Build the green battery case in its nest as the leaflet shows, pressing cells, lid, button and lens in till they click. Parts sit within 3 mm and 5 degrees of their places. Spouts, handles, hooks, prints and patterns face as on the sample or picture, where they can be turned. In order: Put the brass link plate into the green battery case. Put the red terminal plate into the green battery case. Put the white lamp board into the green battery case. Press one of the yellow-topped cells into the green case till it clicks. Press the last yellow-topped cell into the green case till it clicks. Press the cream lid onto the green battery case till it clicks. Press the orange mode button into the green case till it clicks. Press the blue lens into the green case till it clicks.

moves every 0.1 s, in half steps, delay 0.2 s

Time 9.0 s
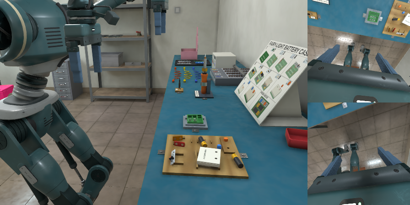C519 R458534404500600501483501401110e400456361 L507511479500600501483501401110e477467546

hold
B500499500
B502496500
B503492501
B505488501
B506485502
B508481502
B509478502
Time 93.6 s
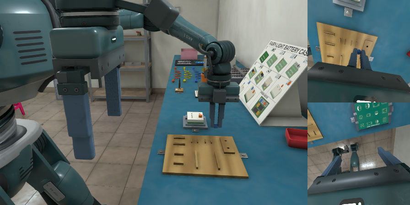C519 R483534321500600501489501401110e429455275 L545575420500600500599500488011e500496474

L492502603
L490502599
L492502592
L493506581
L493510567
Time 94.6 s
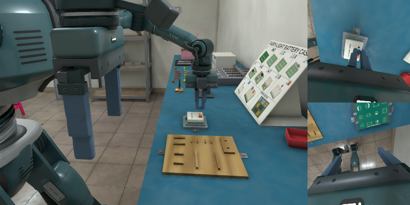C519 R483534321500600501489501401110e429455275 L542578458500600500599500488011e485498500

hold
L500502500
hold
hold
hold
hold
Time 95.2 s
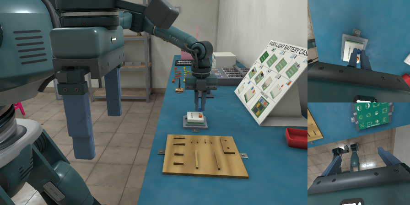C519 R483534321500600501489501401110e429455275 L542579458500600500599500488011e485499500

L499504498
L501508498
L502510499
L500508500
L500508500
L500508500e501496498
L500510500
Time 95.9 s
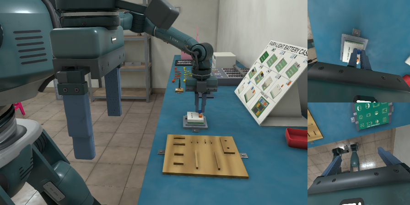C519 R483534321500600501489501401110e429455275 L542581458500600500599500488011e486499499

L500510500
L500516500
L499518498
hold
hold
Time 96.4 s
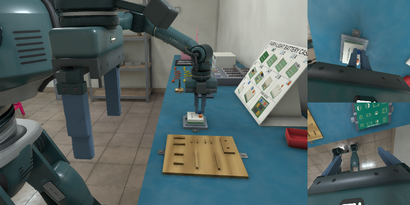C519 R483534321500600501489501401110e429455275 L542582458500600500599500488011e486499499

L499510498
L499502498498500501510
L499500498
hold
hold
hold
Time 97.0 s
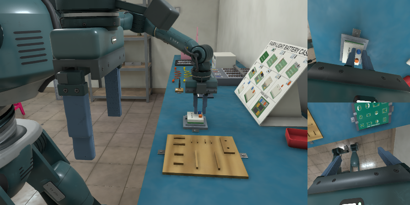C519 R483534321500600501489501401110e429455275 L542582458500600500599500488021e486499499

hold
L500488500
L500472500
L502448499
L500428500500500500529
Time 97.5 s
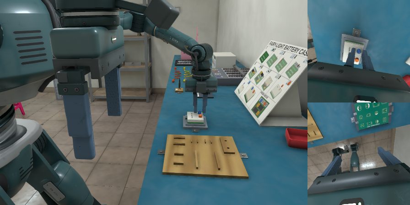C519 R483534321500600501489501401110e429455275 L542580458500600500599500488021e485498499

L500418500
L501422502
L502434499e496470499
L500448500
L500464500
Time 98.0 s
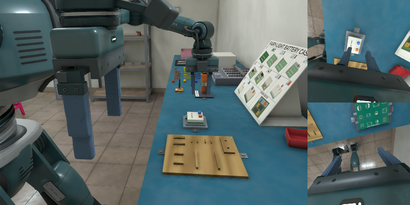C519 R483534321500600501489501401110e429455275 L542559458500600500599500488050e482491501

L500478500
L500490500
hold
hold
hold
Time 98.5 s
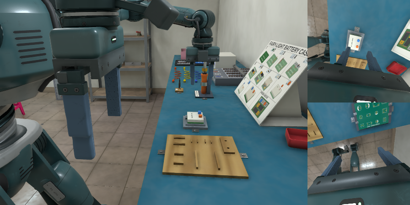C519 R483534321500600501489501401110e429455275 L542555458500600500599500488050e482489502

hold
hold
hold
hold
hold
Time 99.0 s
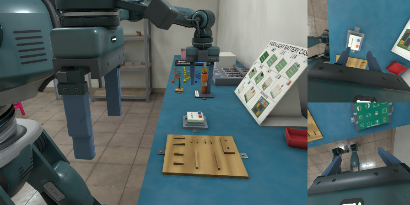C519 R483534321500600501489501401110e429455275 L542555458500600500599500488050e482489502

hold
hold
hold
hold
hold
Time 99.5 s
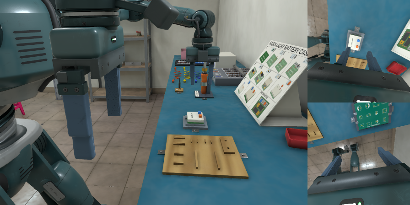C519 R483534321500600501489501401110e429455275 L542555458500600500599500488050e482489502

done
